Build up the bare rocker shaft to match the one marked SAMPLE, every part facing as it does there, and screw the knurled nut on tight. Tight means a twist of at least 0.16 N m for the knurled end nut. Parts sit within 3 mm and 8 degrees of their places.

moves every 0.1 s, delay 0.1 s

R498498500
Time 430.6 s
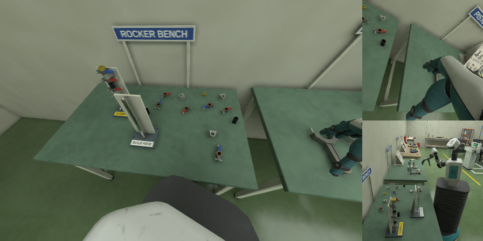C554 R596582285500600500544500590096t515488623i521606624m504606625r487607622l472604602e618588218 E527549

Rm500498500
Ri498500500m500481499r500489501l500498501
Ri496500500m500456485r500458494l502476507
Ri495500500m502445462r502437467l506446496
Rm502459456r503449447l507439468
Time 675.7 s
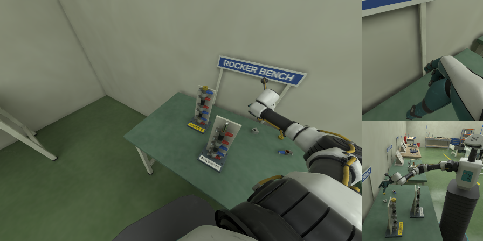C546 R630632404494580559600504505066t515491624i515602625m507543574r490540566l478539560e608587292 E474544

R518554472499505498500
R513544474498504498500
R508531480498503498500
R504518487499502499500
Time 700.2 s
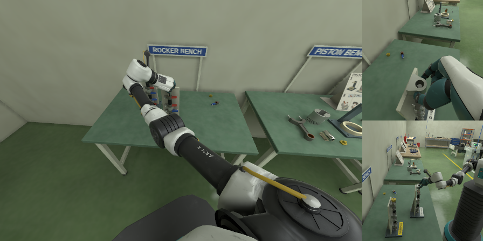C546 R484597410504581559600501492015t515527624i516568625m507545563r490543556l478542551e492582316 E474544

hold
Rt503521494
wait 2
R499504498
R499511498
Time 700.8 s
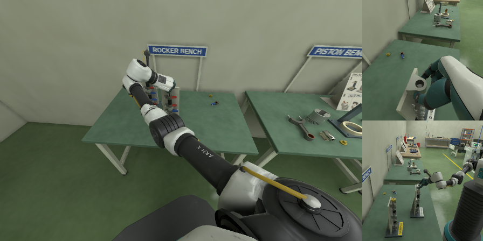C546 R484597410504581559600501492015t516527624i516568625m507545563r490543556l478542551e491582316 E474544

R500519498
R500521498
R500518498
R500510498
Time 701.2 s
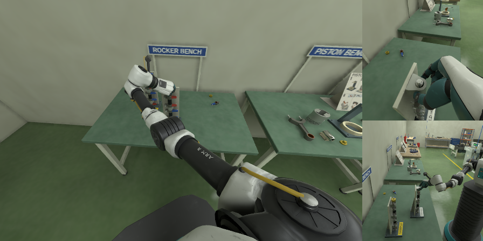C546 R484605410504581559600501492014t516527624i516569625m507545563r490543556l478542551e492585315 E474544

R500504498
hold
hold
Rt501515496i501484496
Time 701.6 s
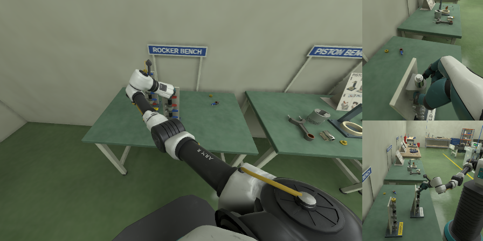C546 R484608410504581559600501492015t516527624i516568625m507545563r490543556l478542551e492586315 E474544

Rt500505499i500495499
Rt500499500i500501500
Rt500497500i501503500
Rt500495500i501505500
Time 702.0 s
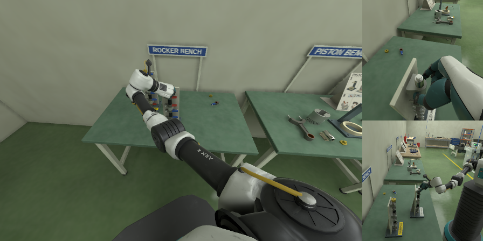C546 R484608410504581559600501492017t516525624i515570625m507545563r490543556l478542551e492586315 E474544

Rt499491500i500508500m500499505r500498504l500498504
Rt499493500i499504500m500499506r500499503l500499503
Rt499496500m500500506r500498507l501498506
R499497497m500500506r500499504
